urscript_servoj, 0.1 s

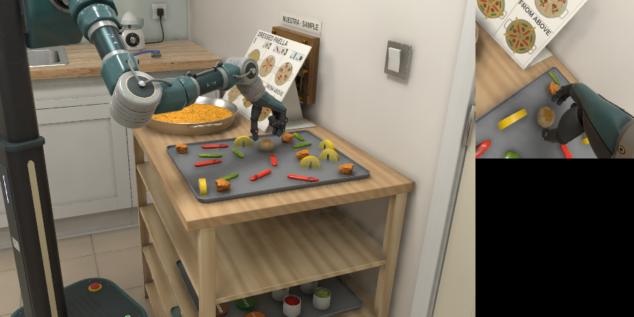R joints -17 50 16 107 43 -60 14, 440 -430 53, 0 0 -100, 99 -15 0, 60, tips 15 10 124, 24 84 125, 6 85 125, -10 41 66, -21 39 60. Torso joints 804. Base. Camera -540 -1327 519, 64 66 -38, 72 -69 1
servoj([-0.3017, 0.8642, 0.2737, 1.8710, 0.7470, -1.0407, 0.2438])
rq_move(96)
set_thumb([0.015, 0.010, 0.124])
set_index([0.024, 0.084, 0.125])
set_middle([0.006, 0.085, 0.125])
set_ring([-0.010, 0.041, 0.066])
set_little([-0.021, 0.039, 0.060])
set_torso([0.804])
set_base([0.000, 0.000, 0.0000])

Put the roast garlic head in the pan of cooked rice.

servoj([-0.2952, 0.8331, 0.2374, 1.8285, 0.7169, -0.9908, 0.2272])
rq_move(111)
set_thumb([0.015, 0.015, 0.124])
set_index([0.024, 0.082, 0.125])
set_middle([0.006, 0.083, 0.125])
set_ring([-0.010, 0.041, 0.065])
set_little([-0.022, 0.039, 0.059])
